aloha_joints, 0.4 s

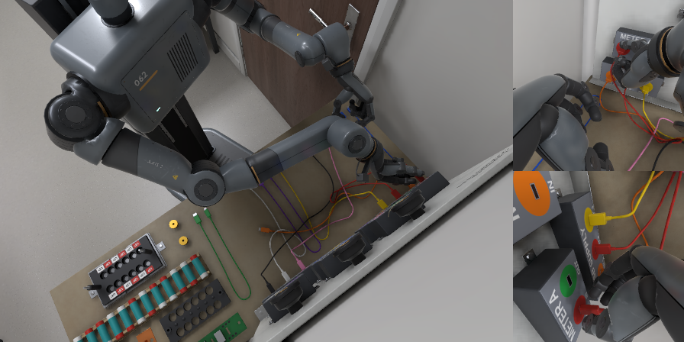R joints 58 1 -56 61 12 -55 -129, 731 163 147, 92 38 -5, -4 -3 -100, 22, tips 17 28 124, 25 65 124, 6 67 124, -13 40 66. L joints -7 35 -4 132 36 -64 60, 522 215 134, 18 -63 -75, -95 -31 3, 15, tips 17 -25 107, 26 -68 109, 6 -44 75, -13 -40 67. Torso joints 661. Base. Camera 587 -229 911, -25 23 -94, 82 56 -8
[-0.116, 0.604, -0.075, 2.308, 0.629, -1.124, 1.040, 0.15, 0.017, -0.025, 0.107, 0.026, -0.068, 0.109, 0.006, -0.044, 0.075, -0.013, -0.040, 0.067, 1.009, 0.014, -0.979, 1.070, 0.206, -0.952, -2.258, 0.23, 0.017, 0.028, 0.124, 0.025, 0.065, 0.124, 0.006, 0.067, 0.124, -0.013, 0.040, 0.066, 0.661, 0.000, 0.000, 0.000]

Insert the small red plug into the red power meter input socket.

[-0.136, 0.624, -0.156, 2.352, 0.618, -1.060, 0.933, 0.15, 0.017, -0.024, 0.108, 0.026, -0.068, 0.109, 0.006, -0.044, 0.075, -0.013, -0.040, 0.067, 0.947, 0.169, -1.072, 1.363, 0.203, -1.076, -2.155, 0.26, 0.017, 0.026, 0.124, 0.025, 0.067, 0.124, 0.006, 0.067, 0.124, -0.013, 0.040, 0.069, 0.660, 0.000, 0.000, 0.000]
